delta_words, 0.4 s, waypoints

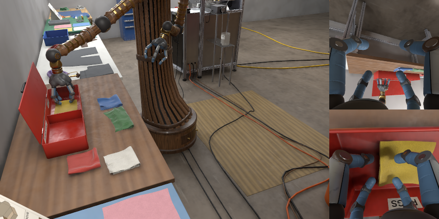R -654 710 1366, 2 100 -5, -43 -4 -90, 70, tips 0 -45 179, 45 0 179, 0 45 179, -45 0 179. L -111 640 1874, -43 81 -41, 90 42 -12, 99, tips 0 60 179, 59 0 179, 0 -59 179, -60 0 179. Base. Camera 1599, -2 51 86, 100 3 0

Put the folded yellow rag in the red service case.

R right 11 up 6 near 37 tipnear 1 close 11t500506500i494500500m500494500r505500500 L right 0 open 1t500500500i500500500m500500500r499500500
